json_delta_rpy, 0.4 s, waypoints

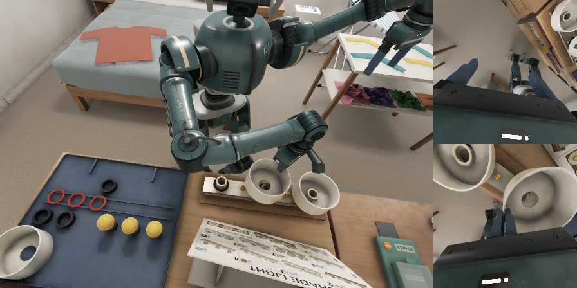R 430 -18 160, 0 -1 -100, 20 -98 1, 4. L 351 332 401, 0 0 -100, 0 -100 0, 110. Base. Camera 609 -397 736, -50 31 -81, 45 89 7

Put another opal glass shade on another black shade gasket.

{"right": {"position": {"x": 7.1, "y": 14.2, "z": -8.2}, "rotation": {"roll": -0.2, "pitch": -0.6, "yaw": 0.0}, "grip": 0.00}, "left": {"position": {"x": -0.5, "y": -0.4, "z": 0.0}}}
